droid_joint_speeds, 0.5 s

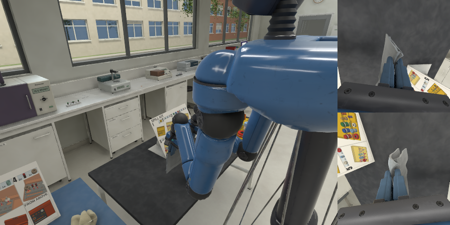R joints -3 3 125 -1 -112 -88, 473 -200 222, 28 0 -96, -96 0 -28, 8. L joints -36 13 111 -10 -110 -59, 471 -21 221, 29 0 -96, 96 -1 29, 7. Torso joints 816. Base. Camera -124 626 832, 63 -67 -39, -74 -67 -3

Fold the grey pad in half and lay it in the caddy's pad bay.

[-0.03, 0.00, 0.00, -0.02, 0.00, 0.02, 0.93, 0.02, -0.01, 0.02, 0.01, 0.00, -0.01, 0.94, 0.000, 0.001, -0.218, 0.005]
